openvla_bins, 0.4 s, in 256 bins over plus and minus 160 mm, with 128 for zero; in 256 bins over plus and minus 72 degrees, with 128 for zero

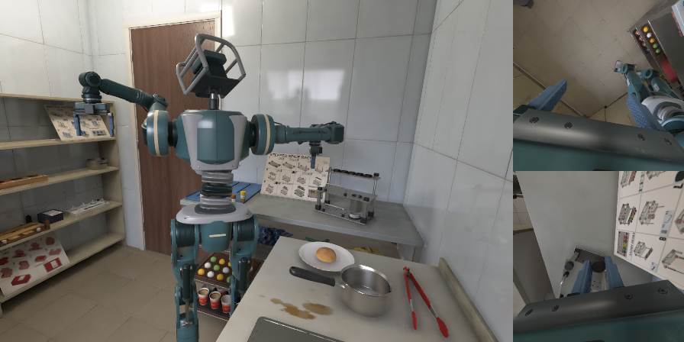R 329 -30 1476, -4 98 21, 14 -21 97, 24. L -665 -157 1043, -3 98 22, 97 -2 25, 110. Base. Camera 519, 3 -98 -22

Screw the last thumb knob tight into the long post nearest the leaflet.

182 111 112 129 103 123 1 128 128 128 128 128 128 255 128 128 128
